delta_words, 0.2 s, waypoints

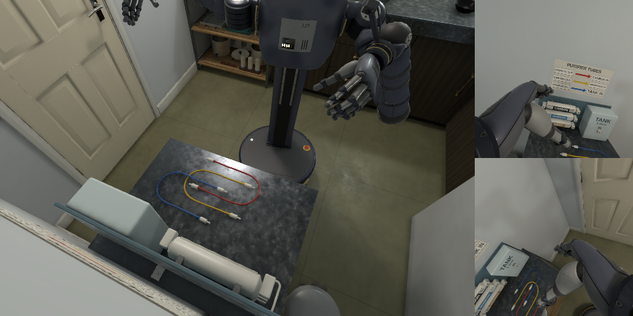R -316 382 815, 20 57 -80, -92 39 5, 96, tips 15 -12 123, 21 106 124, 4 106 125, -13 107 122, -28 104 102. L 181 400 434, -83 52 -19, 2 36 93, 96, tips 15 12 123, 21 -106 124, 4 -106 125, -13 -107 122, -28 -104 102. Base. Camera 855, -3 83 56, 100 4 0

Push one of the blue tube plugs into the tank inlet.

R left 2 down 2 near 5 tipaway 0 L left 2 down 2 near 5 tipaway 0 B547499476
